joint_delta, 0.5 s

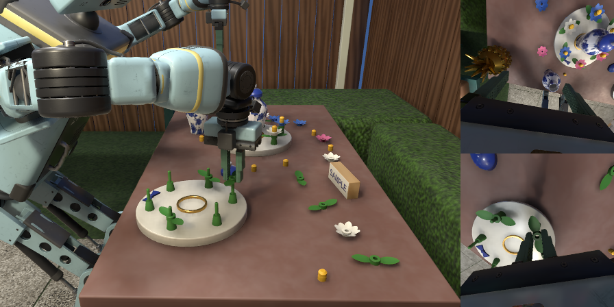R joints 144 51 -113 104 -79 81 -20, 524 -283 88, 0 0 -100, 94 -35 0, 18. L joints 149 55 -86 101 110 -111 51, 481 304 274, 0 0 -100, 0 -100 0, 110. Torso joints 297. Base. Camera 526 -1016 461, -1 92 -40, 100 1 -1

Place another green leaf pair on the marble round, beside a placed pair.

R485501496502487486503496
